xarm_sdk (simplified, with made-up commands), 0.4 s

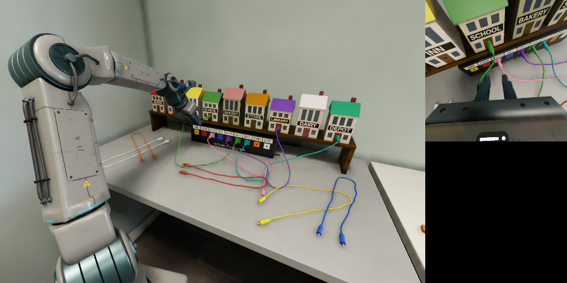R 653 -16 149, 55 -33 -77, -52 -86 -1, 24. Base. Camera -113 -253 430, 88 19 -43, 21 -98 1
arm.set_servo_cartesian([653.4, -15.7, 149.3, -179.5, -39.9, -31.5])
arm.set_gripper_position(184)
base.move(0.0, 0.0, 0.0)

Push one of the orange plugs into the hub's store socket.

arm.set_servo_cartesian([615.5, 38.5, 183.1, -179.6, -39.9, -48.7])
